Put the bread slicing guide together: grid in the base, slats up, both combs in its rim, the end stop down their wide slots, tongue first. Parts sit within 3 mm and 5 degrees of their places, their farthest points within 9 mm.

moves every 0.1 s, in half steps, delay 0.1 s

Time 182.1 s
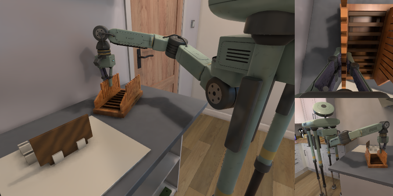C525 R448568444501600500596499470009e536525447

R500510500
R500512500
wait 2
R498502501500500500500
hold
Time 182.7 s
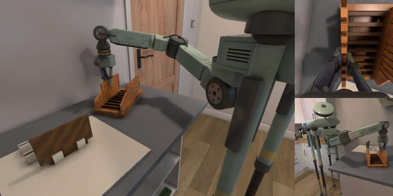C525 R448568444500600500596500470009e537525448

hold
hold
R500500500500500500500
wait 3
R500500500500500500525
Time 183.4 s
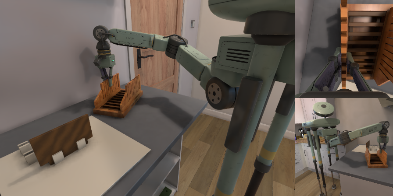C525 R448568444501600500596499471009e536525447

hold
hold
hold
hold
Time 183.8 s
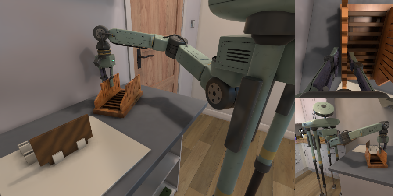C525 R448568444501600500596499471027e536525447

hold
R500498500
R500492500
R500480500
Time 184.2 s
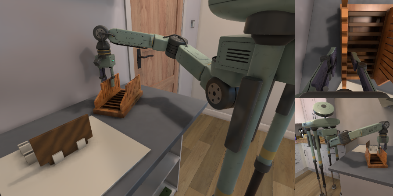C525 R448568444501600500596499470034e536525447

R500456500
R500440500
R501442497
R500458489
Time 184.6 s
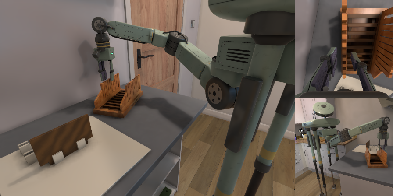C525 R448558445501600500596499470034e535521446

R498472473
R493482451
R492484426
R492486406
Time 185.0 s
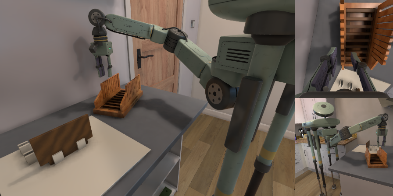C525 R448552437501600500596499470034e534517443

R491492398
R490498394500502500497
R490502394498512501500
R492504393498520501500
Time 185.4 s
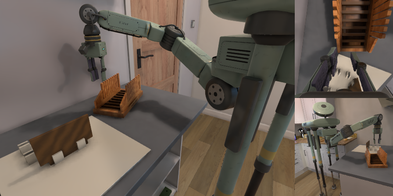C525 R446551414501600500595500469031e529514440

R490508396498524501500
R489512397497524499500
R489512397498526501500
R488512395498526501500e452504467
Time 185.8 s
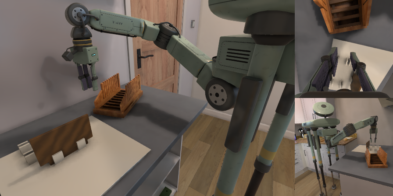C525 R443553391501600500588499452031e522511434

R488512395500526500500e445514464
R486512396500524500500e446508457
R487510393498516501500
R488510395498508501500
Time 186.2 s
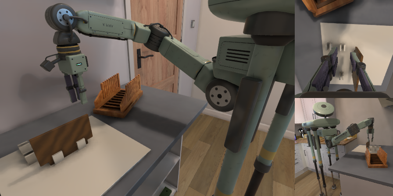C525 R441555369501600500578499437031e511512426

R488510406
R489508418
R491508441
R495508465
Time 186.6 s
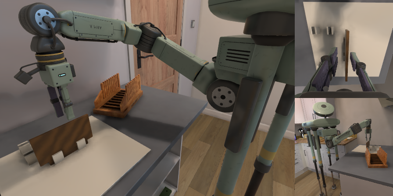C525 R438557349501600500577499436031e501511414

R498506486
R499502496
hold
hold
R501510502
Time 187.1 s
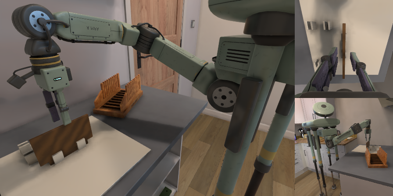C525 R438558346500600499577499436031e499511411

R503524501
R502538499
R499544498
R500538500
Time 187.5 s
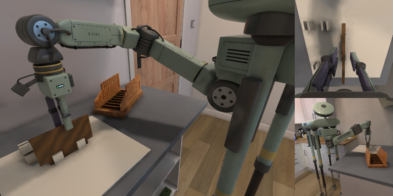C525 R438564346500600499577499436031e498513412

R500528500
R500516500
hold
R500500500501500502500
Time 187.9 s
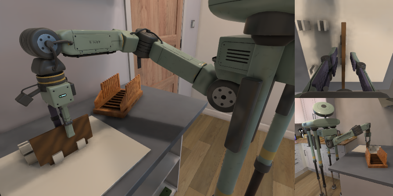C525 R438569346500600499577499436031e498516413

hold
hold
R498498501500500500469
hold
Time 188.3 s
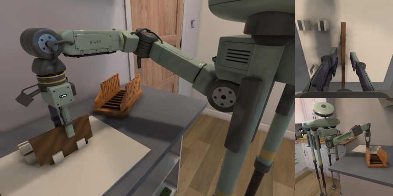C525 R438569346500600500577500436031e498516413

R500500500
hold
hold
hold
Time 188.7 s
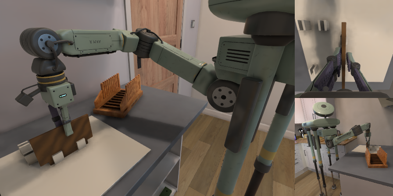C525 R438569346500600500577500436008e498516413

hold
hold
hold
hold
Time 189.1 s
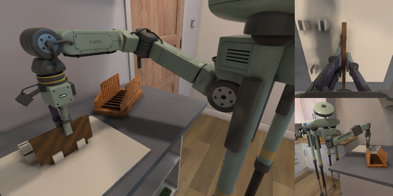C525 R438569346500600500577500436007e498516413

R500498500
R500486500
R500470500
R500456500
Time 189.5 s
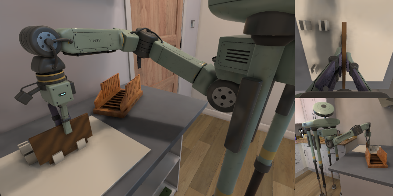C525 R438567346500600499577500436007e498515413

R501448502
R503456514e504498505
R508468529e506514519
R510470552e520508533
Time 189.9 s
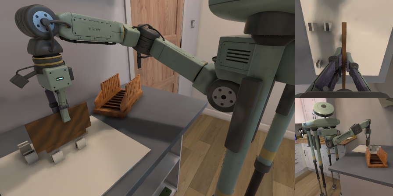C525 R438558348499600500577500436007e499512412

R515464569499502498500
R520460582500512500500
R521460591500522500500
R521460595502530499500
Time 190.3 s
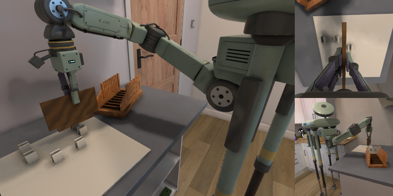C525 R442550364499600499573500431007e506512421

R522462597502534499500
R524464596500536500500
R526468597500536500500
R526470597502536499500
